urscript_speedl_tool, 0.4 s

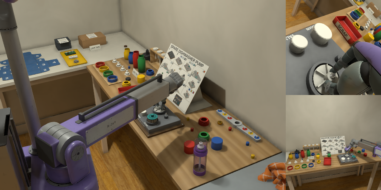R 51 943 1499, 0 100 0, -58 0 81, 0, tips 15 35 122, 15 65 123, 7 33 70, -8 29 65, -17 31 57. Base. Camera 1856, -2 50 87, 100 5 0

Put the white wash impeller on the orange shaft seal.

speedl(in_tool([0.000, 0.000, 0.000, 0.00, 0.00, 0.00]), a=5)
rq_move(221)
set_thumb([0.000, -0.023, 0.001])
set_index([-0.001, 0.013, 0.001])
set_middle([0.000, 0.007, 0.033])
set_ring([-0.003, 0.002, 0.028])
set_little([-0.002, 0.000, 0.016])
set_base([0.000, 0.000, 0.000])
